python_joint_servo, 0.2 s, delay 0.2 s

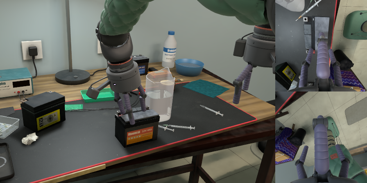R joints -11 15 34 93 -28 46 32, 483 -106 206, 0 0 -100, 0 -100 0, 102. L joints 0 66 4 54 -5 55 -58, 704 95 103, 1 -27 -96, -87 -47 12, 57. Torso joints 233. Camera 99 431 468, 80 -46 -40, -48 -88 6
right.servo_j([-0.201, 0.258, 0.591, 1.620, -0.485, 0.806, 0.563])
right.gripper.move(0.102)
left.servo_j([-0.001, 1.151, 0.063, 0.951, -0.090, 0.963, -1.010])
left.gripper.move(0.057)
torso.move(0.233)

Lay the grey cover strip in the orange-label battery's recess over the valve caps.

left.servo_j([-0.071, 1.167, 0.058, 0.930, -0.249, 1.007, -0.853])
left.gripper.move(0.017)
